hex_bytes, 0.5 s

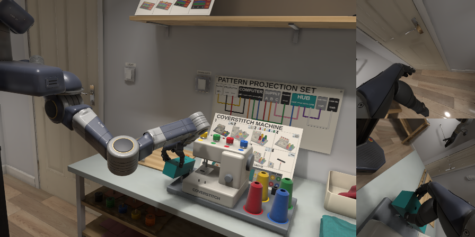R 15 455 1028, 16 93 32, -88 -1 47, 50, tips 24 15 125, 22 81 125, 5 79 125, -10 43 56, -22 42 51. L -684 328 1449, 0 100 0, 17 0 -99, 96, tips 15 12 123, 21 -106 124, 4 -106 125, -13 -107 122, -28 -104 102. Base. Camera 579, 2 25 97, 100 -6 0

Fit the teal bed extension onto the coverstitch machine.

80381C7FE800800800A3D7AE7E081180080080080282180F8008008008008008007FF8047FE800800800000800800800800800800800800800800800800800800800800800800
